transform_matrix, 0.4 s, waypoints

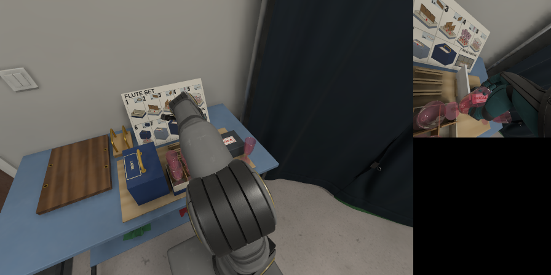R 465 -48 1062, 0 0 -100, 70 -71 0, 39, tips 13 14 104, 18 65 105, 3 67 105. Base. Camera 13 124 1512, 64 -30 -71, -42 -91 0
matrix: 0.712 0.702 -0.003 0.465 0.702 -0.712 -0.004 -0.048 -0.005 0.001 -1.000 1.062; gripper: 0.039; thumb: 0.013 0.014 0.104; index: 0.018 0.065 0.105; middle: 0.003 0.067 0.105
base: 0.000 0.000 0.000

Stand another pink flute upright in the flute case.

matrix: 0.718 0.696 -0.010 0.465 0.696 -0.718 -0.020 -0.045 -0.021 0.008 -1.000 1.055; gripper: 0.025; thumb: 0.013 0.027 0.102; index: 0.017 0.059 0.105; middle: 0.004 0.061 0.104
